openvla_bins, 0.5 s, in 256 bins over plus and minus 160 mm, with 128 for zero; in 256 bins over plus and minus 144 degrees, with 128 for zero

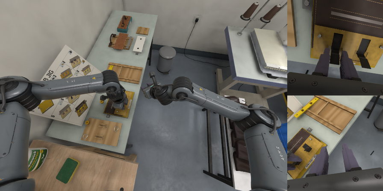R 11 -52 651, -37 -24 90, 84 -50 22, 34. L -136 68 711, 1 41 91, 19 -90 40, 27. Base. Camera 1550, 0 -41 -91

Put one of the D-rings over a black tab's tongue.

71 208 98 127 121 110 118 106 74 74 137 134 143 72 128 128 128
